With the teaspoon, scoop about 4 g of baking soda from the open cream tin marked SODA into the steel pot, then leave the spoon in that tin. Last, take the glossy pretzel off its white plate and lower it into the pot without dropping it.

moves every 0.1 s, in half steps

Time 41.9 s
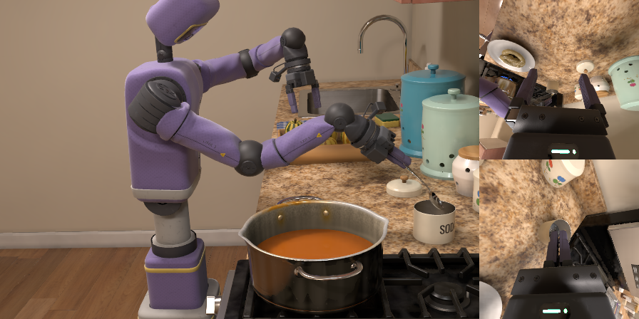C517 R588609562579562502554433449002e499601571 L540592638514597478584500555068e501566689

R503560487
R502552490498500496500
R500542491497498495500
R497532495496498496500
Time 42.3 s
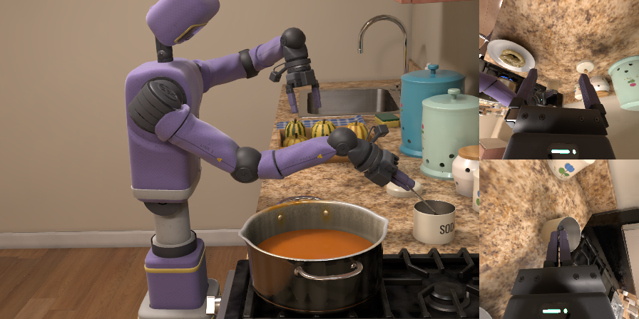C517 R589621560580560501553431451002e496604570 L540592638514597478584500555068e501566689

R496522497496500496500
R496512497
R495504498499500498522
hold
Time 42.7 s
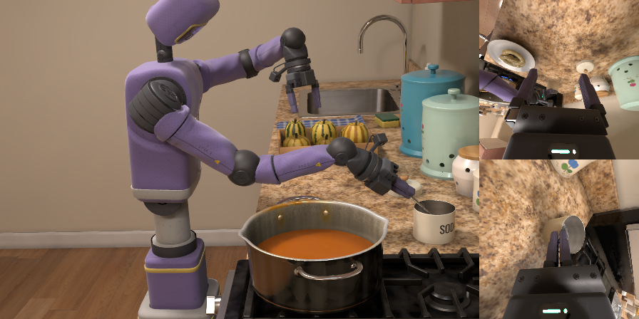C517 R589625560581558500551428452002e495606570 L540592638514597478584500555068e501566689

hold
hold
R497496499
hold
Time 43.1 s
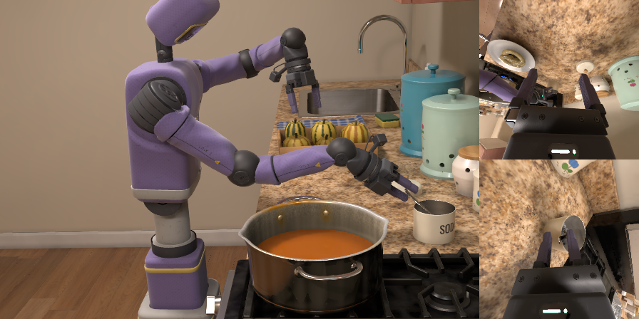C517 R589625560581558500551428452024e495606570 L540592638514597478584500555068e501566689

hold
hold
hold
hold
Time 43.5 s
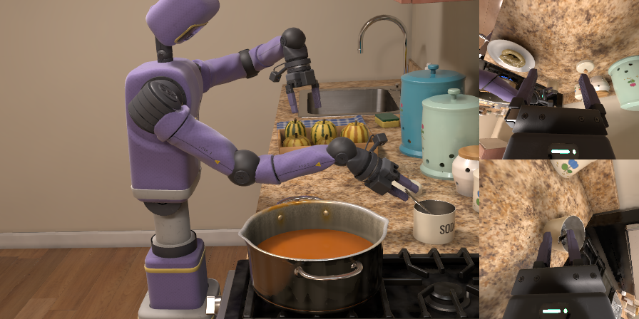C517 R589625560581558500551429452024e495606570 L540592638514597478584500555068e501566689

hold
hold
hold
hold
